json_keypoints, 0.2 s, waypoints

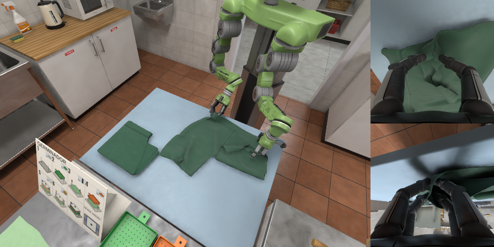R 298 46 852, 65 18 -74, -27 96 0, 0, tips 18 -8 148, 18 6 148, -18 6 148, -18 -9 148. L 238 390 857, 6 -10 -99, 87 49 0, 23, tips 18 20 146, 18 -20 147, -18 -64 147, -18 64 147. Base. Camera 881 665 1764, -32 -55 -77, -87 50 1
{"right": {"points": [220.8, 24.3, 940.8, 301.0, 36.2, 851.8, 295.6, 55.5, 851.7], "thumb": [17.8, -8.4, 147.8], "index": [18.4, 6.0, 147.9], "middle": [-18.4, 5.6, 147.8], "ring": [-18.4, -9.2, 147.6]}, "left": {"points": [231.0, 402.9, 976.4, 257.2, 401.1, 857.3, 219.5, 379.7, 857.2], "thumb": [18.2, 19.6, 146.4], "index": [18.4, -19.8, 146.6], "middle": [-18.4, -63.8, 146.6], "ring": [-18.4, 63.8, 146.6]}, "base": [0.0, 0.0, 0.000]}

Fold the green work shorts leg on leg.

{"right": {"points": [220.9, 24.2, 940.8, 301.0, 36.1, 851.7, 295.6, 55.3, 851.7], "thumb": [18.4, 24.9, 126.0], "index": [18.4, -38.2, 113.6], "middle": [-18.4, -38.5, 113.5], "ring": [-18.4, 34.6, 115.2]}, "left": {"points": [230.0, 403.5, 970.0, 256.2, 401.9, 850.9, 218.4, 380.4, 850.8], "thumb": [18.2, 19.7, 146.5], "index": [18.4, -20.2, 146.7], "middle": [-18.4, -64.3, 146.2], "ring": [-18.4, 64.3, 146.2]}}
